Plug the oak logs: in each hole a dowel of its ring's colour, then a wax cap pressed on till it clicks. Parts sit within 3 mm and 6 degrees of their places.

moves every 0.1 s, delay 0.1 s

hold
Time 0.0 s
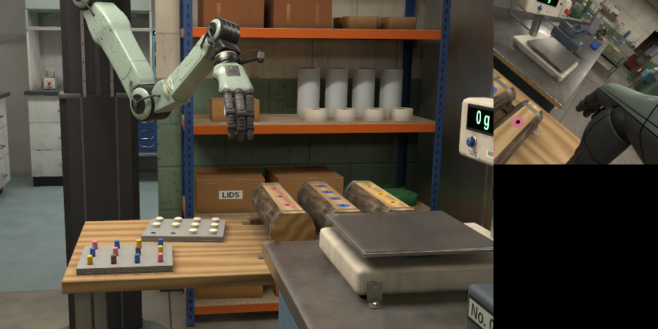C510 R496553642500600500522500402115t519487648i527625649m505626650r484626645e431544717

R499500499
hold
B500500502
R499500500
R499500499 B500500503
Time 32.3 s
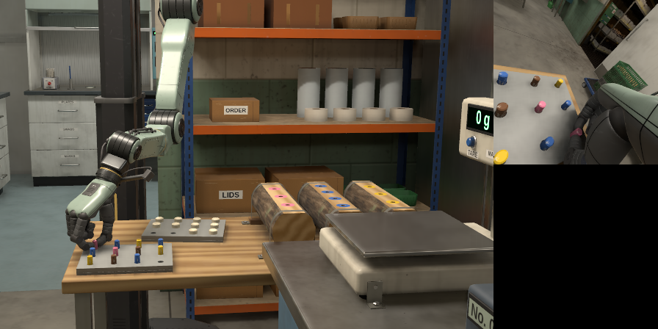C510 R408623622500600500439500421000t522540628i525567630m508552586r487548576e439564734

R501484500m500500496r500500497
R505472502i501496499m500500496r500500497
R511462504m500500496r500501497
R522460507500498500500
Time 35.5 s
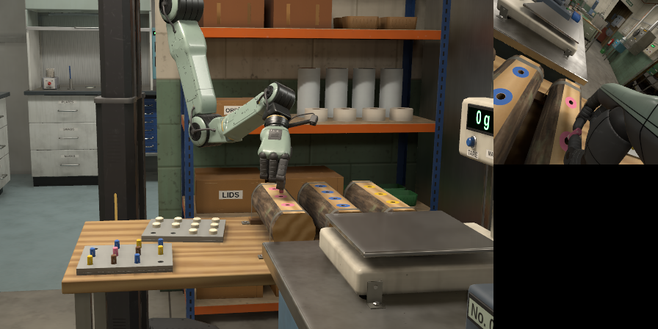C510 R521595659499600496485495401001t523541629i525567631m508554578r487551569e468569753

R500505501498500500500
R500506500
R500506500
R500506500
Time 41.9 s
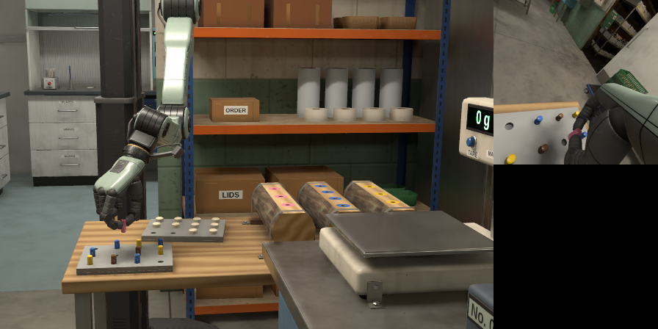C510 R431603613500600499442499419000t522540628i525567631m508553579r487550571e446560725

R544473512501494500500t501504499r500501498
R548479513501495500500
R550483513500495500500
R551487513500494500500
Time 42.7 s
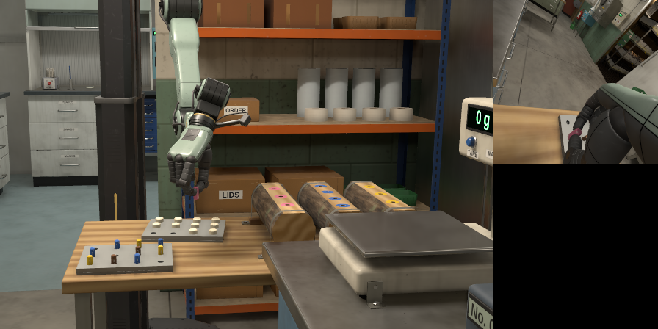C510 R474589624500600500457499410000t522541628i525567631m508553578r487550569e461562731

R552496514500495500500
R552497514500494499500
R551499514501494499500
R551499514500495500500
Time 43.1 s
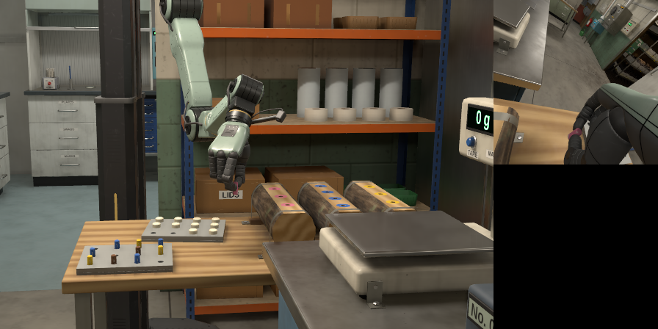C510 R498588630499600500464500407000t522541628i525567631m508553578r487550569e469561733

R551500514500495500500
R550503513500496499500
R546507512500497499500
R533512509
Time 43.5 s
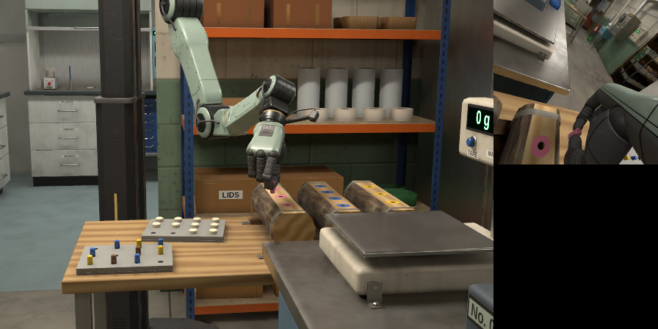C510 R519590636499600499470499405000t522541628i525567631m508553578r487550569e478559734

R518515505
R506510502
R501503501
hold
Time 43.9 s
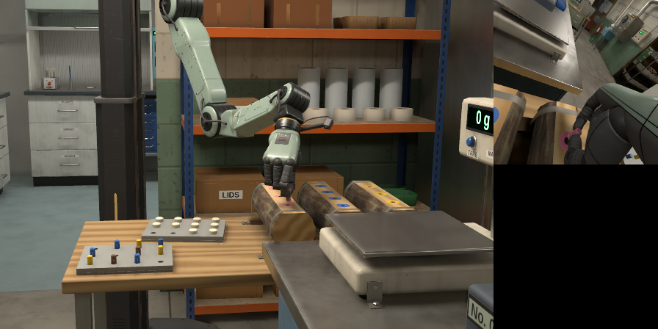C510 R524594637500600499470499405000t522541628i525567631m508553578r487550569e479559734

hold
R499503500
R499506501
R499506501
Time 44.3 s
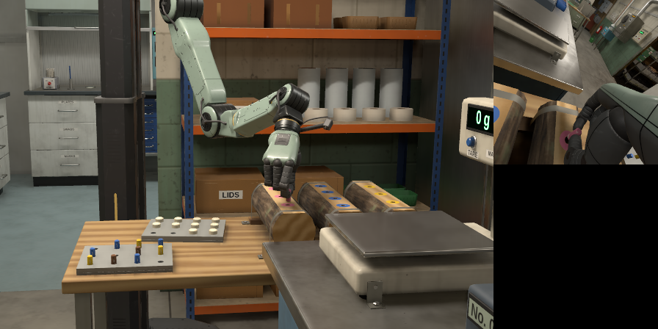C510 R524595638500600500470500405000t522541628i525567631m508553578r487550569e479559735

R499504501
R500505500
R500506500
R500507500
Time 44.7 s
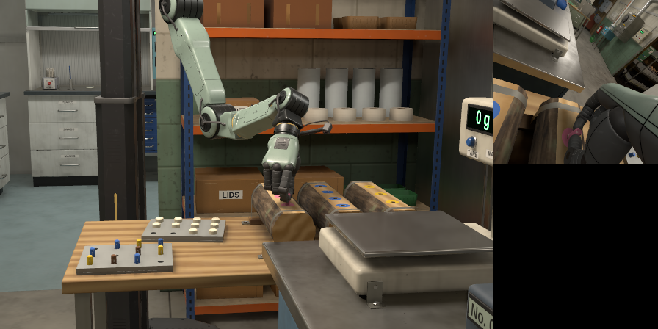C510 R524598638500600500470499405000t522541628i525567631m508553578r487550569e479560735

R500506500
R500503500
hold
hold
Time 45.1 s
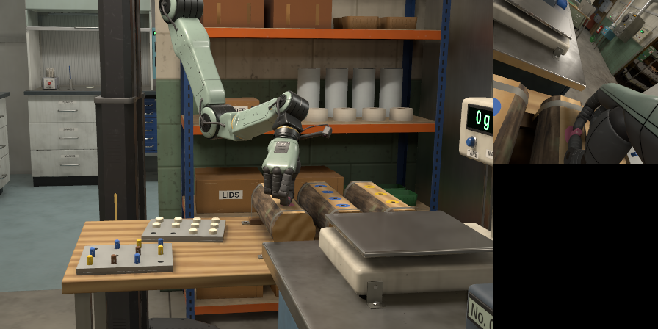C510 R524599638500600499470499405000t522541628i525567631m508553578r487550569e478560736

R500501500t501502499i500498499
Rt499500500i500499500
Rt500499500i500501500
Rt500499500
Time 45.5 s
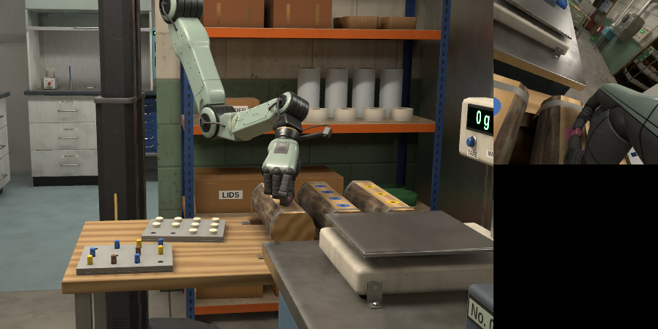C510 R524599638500600499470499405002t522539629i525568631m508553578r487550569e478560736

Rt500499500i500501500
Rt500499500i500502500
Rt500495500i499506499m500500501r500500501
R500497500t500492500i498513499m500499505r500499505
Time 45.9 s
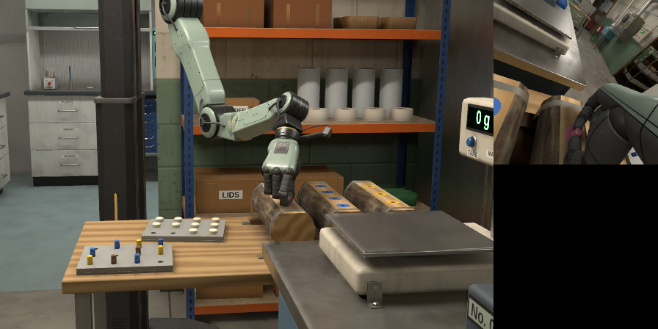C510 R524600638500600499470499405006t522537628i525571631m508553578r487550569e478560736

R499489500i498510500m500499508r500499507
R497481500t500498500i499505500m500500507r500499507
R484476498500502500500t500501500m500500506r500499505
R470475496500504500500r500499503
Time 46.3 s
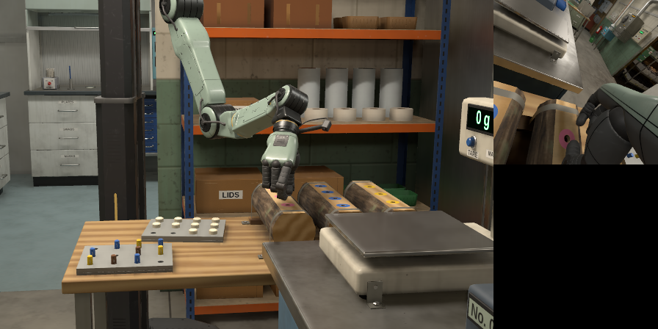C510 R521592637500600499469499405015t522532628i523580630m508552587r487549578e478560735

R458484495501505500500
R452494494501505500500m500500501r500500501
R450500494500506500500
R450501494500506501500
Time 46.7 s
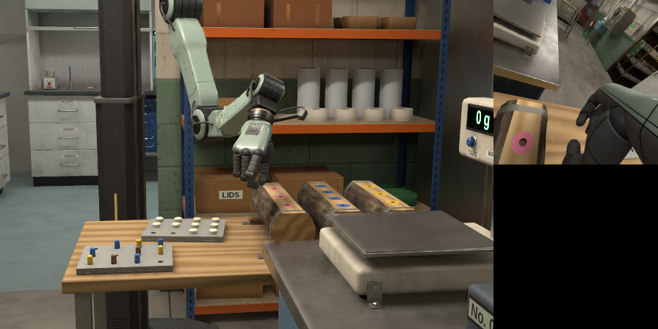C510 R501588635501600500461500408014t522533628i523580630m508552589r487548579e470562735

R449503494500506501500
R450504494500506500500
R450507494500506500500
R451509493500506501500
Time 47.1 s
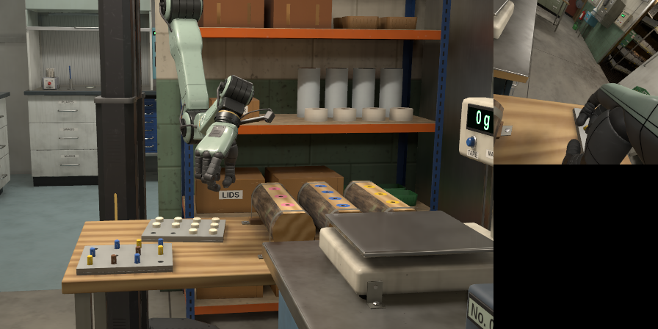C510 R479590632501600500453500412014t522533628i523580630m508552589r487548579e461565737

R452512494500507501500
R453516495500507501500
R455521495500506501500
R458526495500506500500
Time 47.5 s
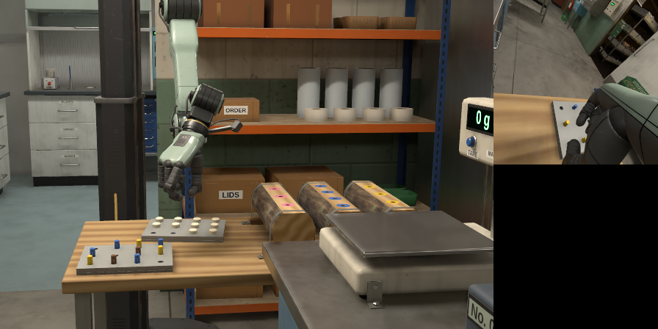C510 R458597630500600500445500417014t522533628i523580630m508552589r487548579e455566738

R466533496500506500500
R475537497499505501500
R486532499499503501500
R495523500
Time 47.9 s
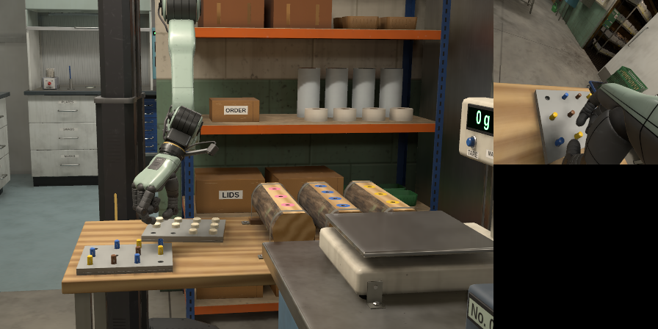C510 R446612628500600501439501421014t522533628i523580630m508552589r487548580e451567740

R500512500
hold
hold
hold
R502511498t500503500i500497500
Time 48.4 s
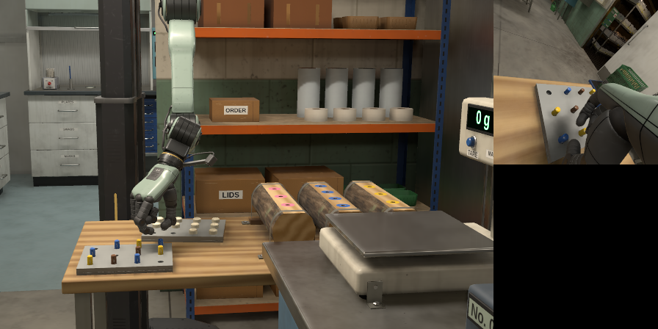C510 R446615628500600500439500421014t522533628i523580630m508552589r487548580e451567740

R504522497t500505500i500495500
R503521498
R502513499i500495500
R501506500i500495500
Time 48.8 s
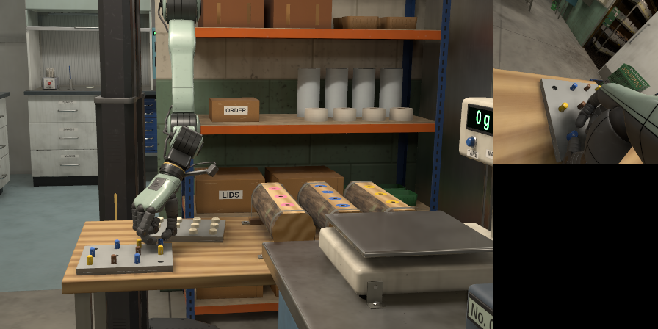C510 R447622627500600500439500421008t522537628i524576630m508552589r487548580e451567740

Rt500501500i501495500
Rt500502500i501495500
Rt500503500i500495500
Rt500503500i500495500
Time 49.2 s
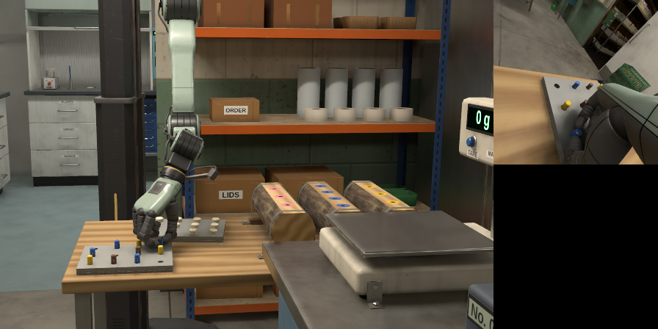C510 R447623627500600500439500421002t522539629i525569631m508552589r487548580e451567740

Rt500499500i500499500
Rt500501499i500499499m500500499r500500499
Rt501503498i501498498m500500496r500500496
R500499500
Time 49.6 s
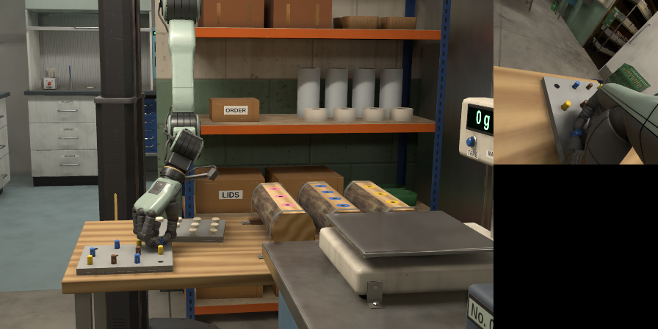C510 R447623627500600500439500421001t522540628i525568630m508552588r487549578e451567740

R500493500t501504499i501496499m500500496r500500496
R500484501m500500496r500500497
R504471503m500500496r500500497
R511461506500499500500m500500496r500501497
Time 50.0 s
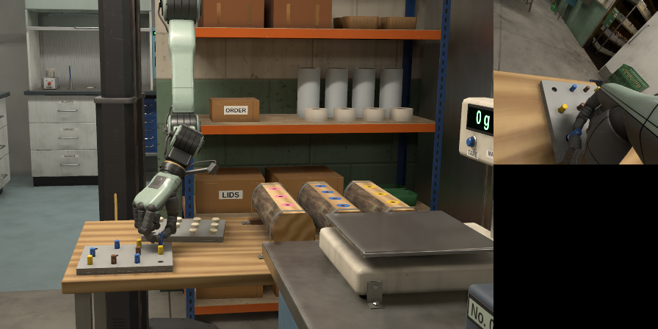C510 R448616628500600500439500421000t523540628i525567631m508552582r487549573e452567740

R521459513500495500500t500504499m500500496r500501497
R530462519501491500500
R538469524501488500500m500501498r500501498
R542475526500487500500
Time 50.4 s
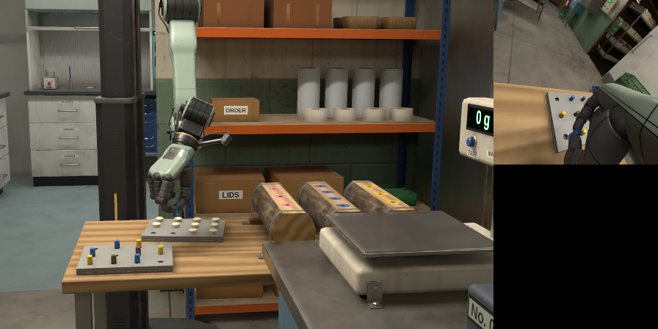C510 R460600635500600499449499414000t522541628i525567631m508553578r487550570e454568744

R544481527501487500500
R545484527501488500500
R546488528501488500500
R547490529501487499500
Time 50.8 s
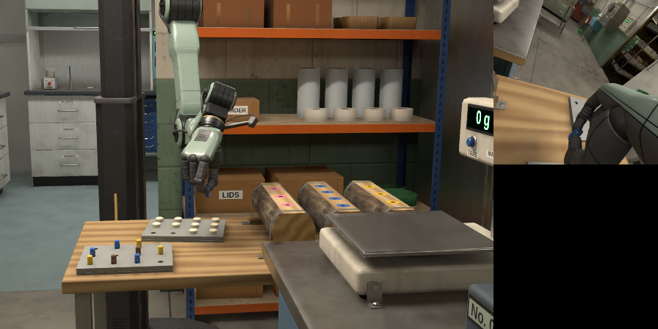C510 R480592647499600499466499406000t522541628i525567631m508553578r487550569e457570751

R547492530501487499500
R547494530501487499500
R547495529501487499500
R547496529501487500500
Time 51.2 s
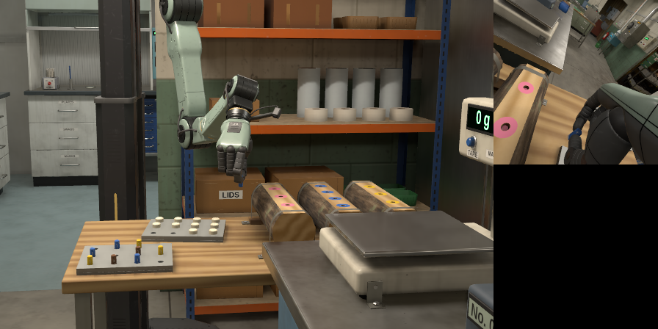C510 R500589660500600499485499401000t522541628i525567631m508553578r487550569e460571756

R547497529501488500500
R548498529501488499500
R548499529500487499500
R547499530500487499500
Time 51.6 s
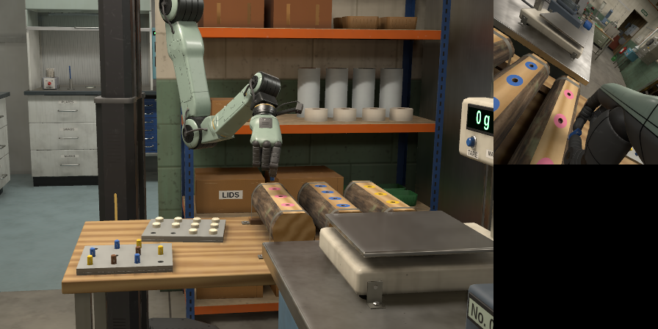C510 R521588673499600499504499400000t522541628i525567631m508553578r487550569e464571759

R547499530501487499500
R547500529501488499500
R546504528501492499500
R543507526501495500500
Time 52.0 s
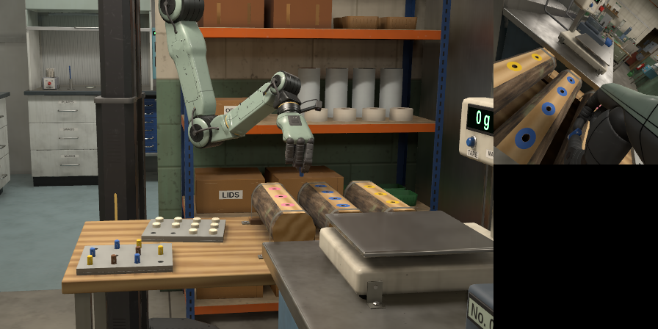C510 R542588686500600500520500402000t522541628i525567631m508553578r487550569e470570761

R531512519
R518515511
R507511505500500499500
hold
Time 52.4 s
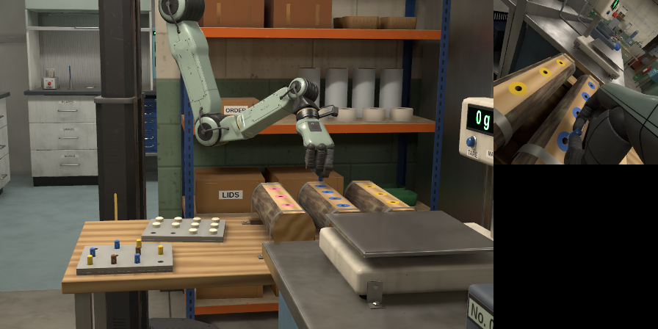C510 R551594692499600500522500402000t522541628i525567631m508553578r487550569e473570762

hold
hold
R500503500
R500506500
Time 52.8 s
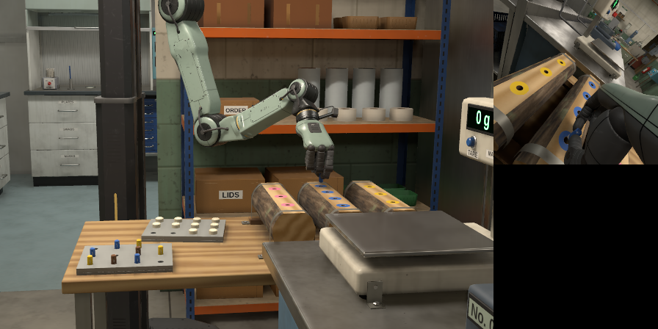C510 R551594692500600500522500402000t522541628i525567631m508553578r487550569e473570762

R500506500
R500505500
R500505500
R500506500
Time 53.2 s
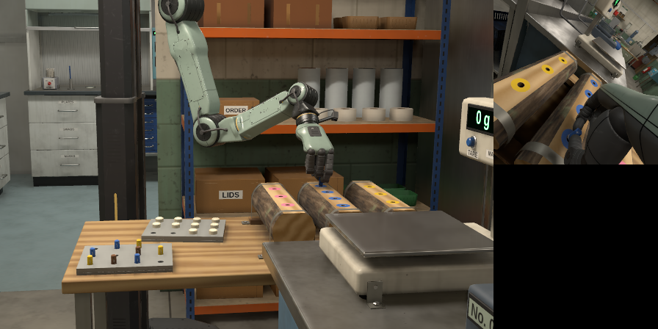C510 R551597692500600500522500402000t522541628i525567631m508553578r487550569e472570762

R500506500
R499506500
R499504500
R500502500
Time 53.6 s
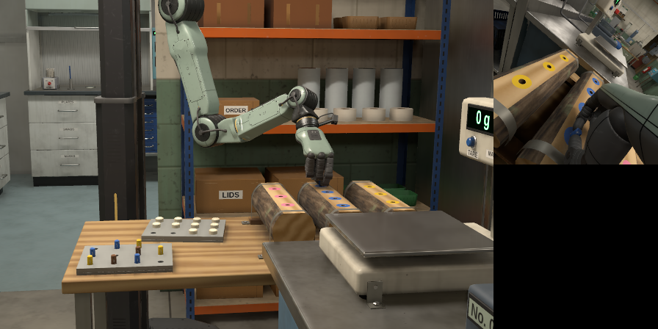C510 R551599692500600500522500402000t522541628i525567631m508553578r487550569e471570763

hold
hold
Rt501502499i500497498
R500501500t500501500i500499500
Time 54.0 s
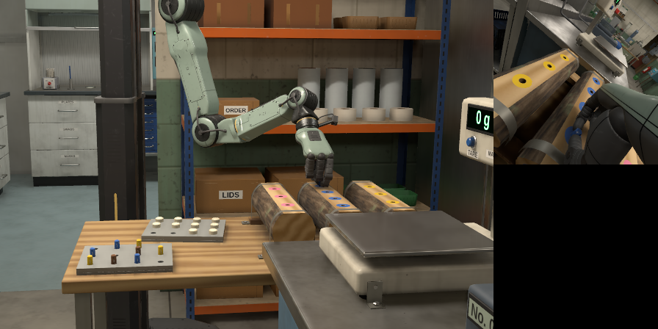C510 R551599692500600500522500402001t522541628i525567631m508553578r487550569e471570763

Rt500499500i500501500
hold
Rt500499500i500501500
Ri500501500
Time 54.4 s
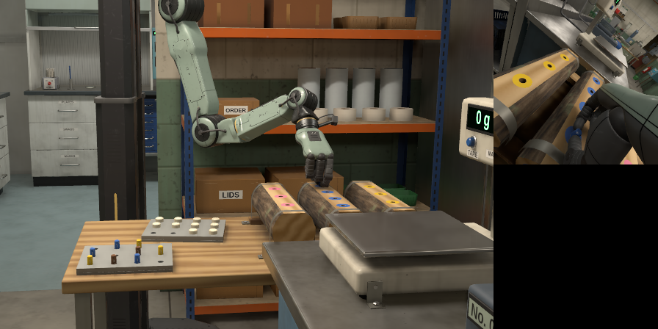C510 R551599692500600500522500402003t522539629i525568631m508553578r487550569e471570763

R500499499t500497500i500504500
R500496499t500492501i499510499m500499503r500499503
R500488500t500491500i498511499m500499507r500499506
R496480499t500495500m500499508r500499507
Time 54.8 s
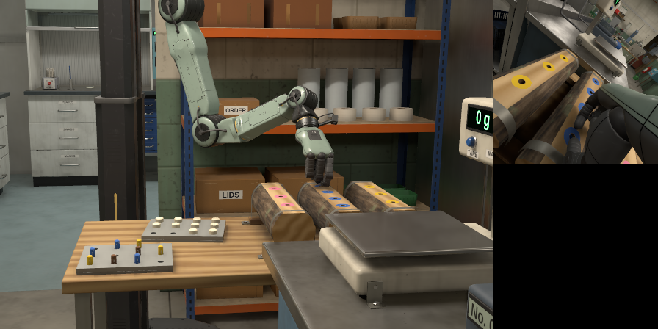C510 R551597691500600500522500402014t522532629i524577630m508552581r487549572e472570762

R483476492500501500500t500500499i499503500m500500507r500499506
R470477484500503500500t500502500m500500505r500499504
R460485479500505500500
R454494476500508500500r500500501
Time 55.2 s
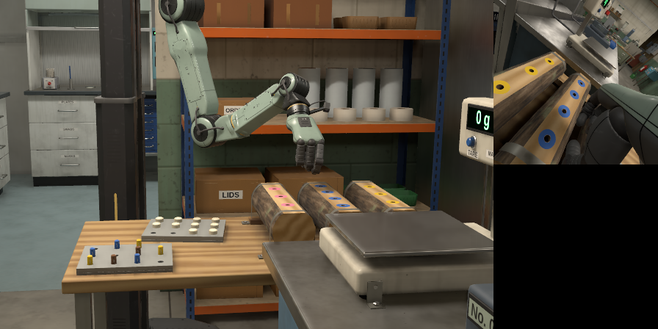C510 R539588685500600500518500402015t522532629i523580630m508552589r487548579e469571761

R452499476500510500500r500500501
R453500476500510501500
R453501476500509501500
R453501476500509501500
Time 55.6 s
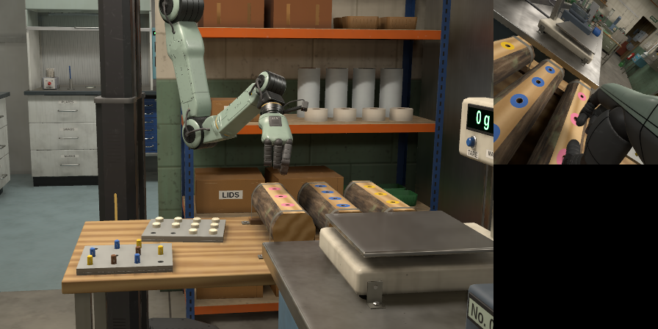C510 R518588675500600500503500400014t522533629i523580630m508552589r487548580e462572761

R452501476500510501500
R453501476500510501500
R453502476499510500500
R453502476499510500500
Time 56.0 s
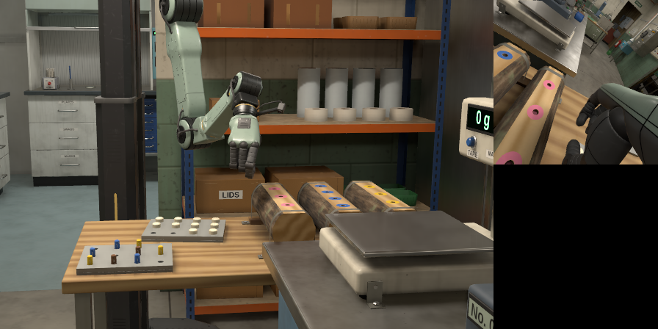C510 R497588664501600501488501401014t522533629i523580630m508552589r487548580e457572760

R453503475499510501500
R453503475499509501500
R453504476500509501500
R454505476500510501500
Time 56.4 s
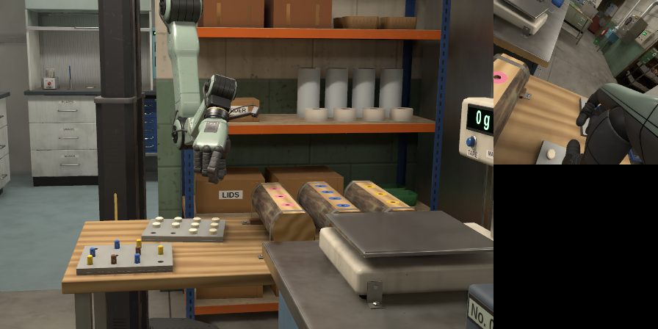C510 R476590653501600501474501403014t522533629i523580630m508552589r487548580e454572756

R454506475499510501500
R453506475499510501500
R453507476499510501500
R454509476499509501500
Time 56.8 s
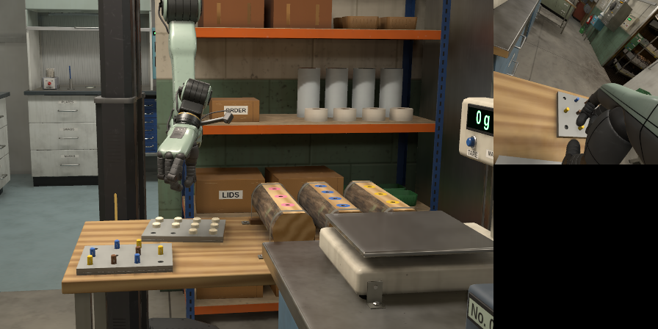C510 R455593643501600500460501408014t522533629i523580630m508552589r487548580e451570750

R454511476500509501500
R455514476500510501500
R456517476499510501500
R457521477499509501500
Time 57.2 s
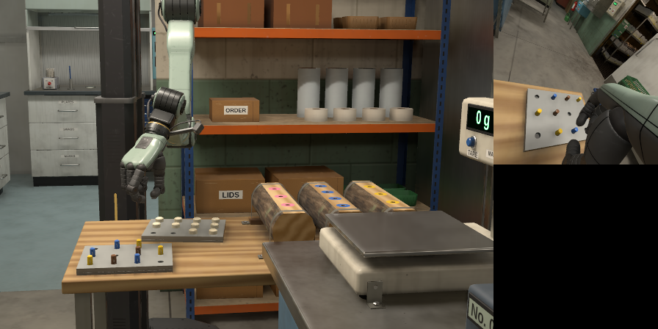C510 R434599632501600501447501415014t522533629i523580630m508552589r487548580e446568742

R462527480499508501500
R469532484499507501500
R481530490
R492523495
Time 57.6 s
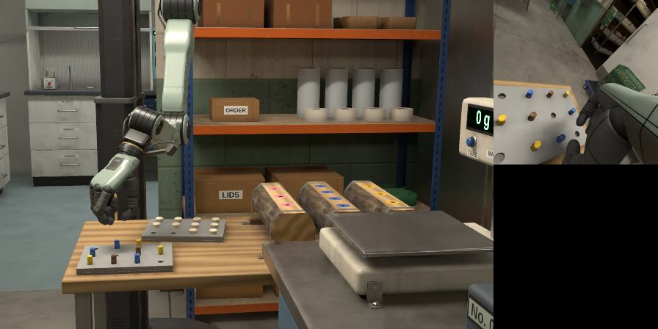C510 R420612626500600501439501421014t522533629i523580630m508552589r487548580e443566737

R499513498
R501504500499500500500
hold
hold
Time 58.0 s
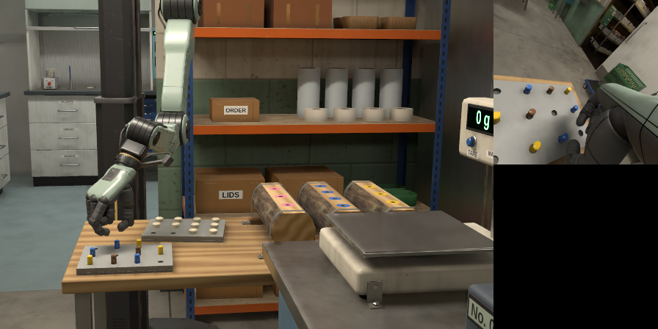C510 R420615625500600500439500421014t522533629i523580630m508552589r487548580e443566737

R503512497t500501500i500499501
R505522496t500505500i500496501
R503521497i501495500
R501513499i501494500
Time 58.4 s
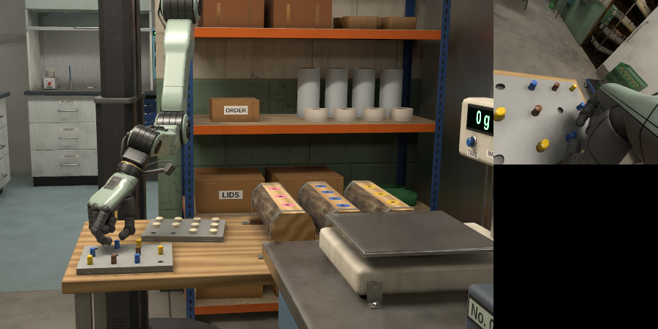C510 R421622624500600500439500421009t522536629i523577631m508552589r487548580e443566737

R500506500i501495500
Rt500501500i500495500
Rt500502500i500495500
Rt500503500i500495500
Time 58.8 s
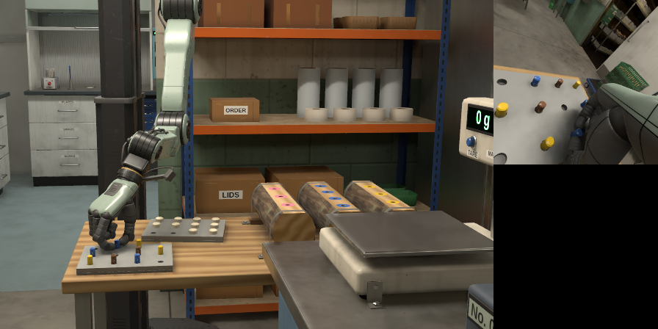C510 R421623624500600500439500421004t522538629i524571631m508552589r487548580e443566737

Rt500503500i501495500
Rt500504500i501494500
Rt500501498i500498498
Rt500503497i500497497m500500497r500500497
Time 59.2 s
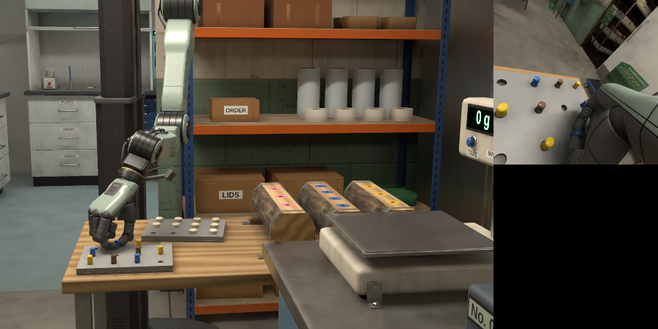C510 R421623624500600500439500421001t522540629i525567632m508552589r487548580e443566737

R500499500m500500496r500500496
R500493500t501505499i501496499m500500496
R501485501m500500496r500500496
R505473502
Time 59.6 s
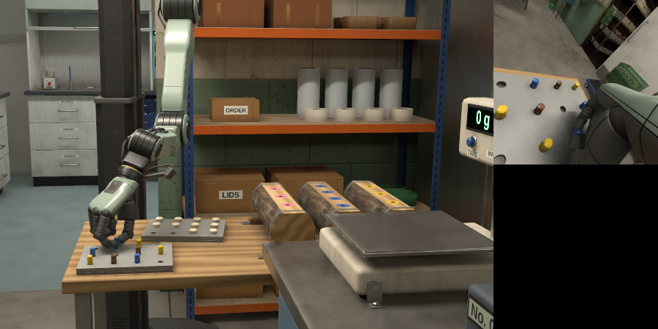C510 R421620624500600500439500421000t522541628i525567631m508552584r487548575e443566737

R511463504i501496498m500500496r500500497
R522461508500498500500m500500496r500501497
R533465513501495500500
R541471516501493500500m500501498r500501498
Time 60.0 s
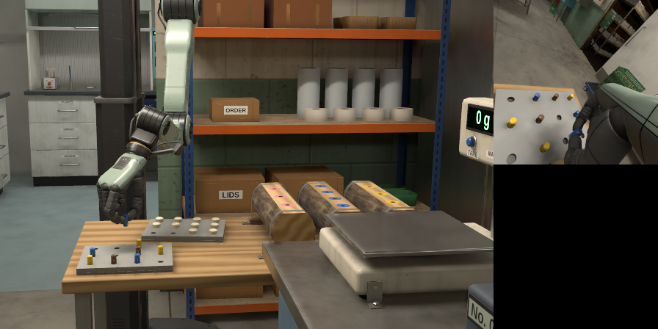C510 R430604628500600499442500419000t522541629i525567631m508552579r487549571e446567739

R545476516500492500500
R547481517501492500500m500501499r500502499
R548484518501492500500
R549487519501492499500
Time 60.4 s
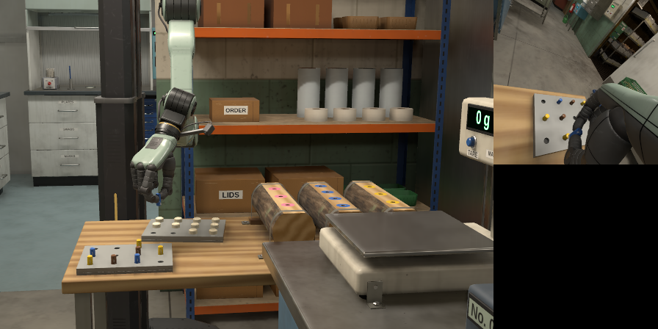C510 R450595635499600499452499412000t522541629i525567631m508554578r487551570e451568744

R550490519501491499500
R550491518501491499500
R550492519501492500500
R551494519501492500500
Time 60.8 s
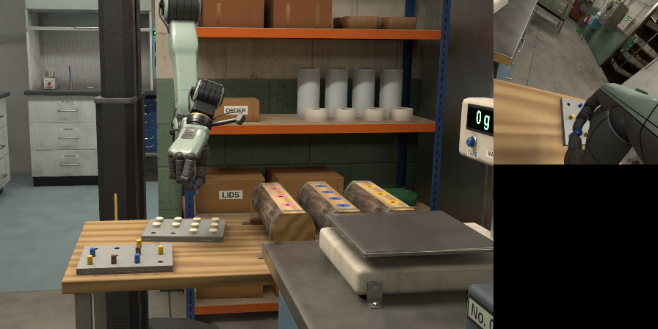C510 R472591643499600500463499407000t522541629i525567631m508554578r487551570e456569748

R550495519500492499500
R550496519501492499500
R550497519501491499500
R550497518500491499500
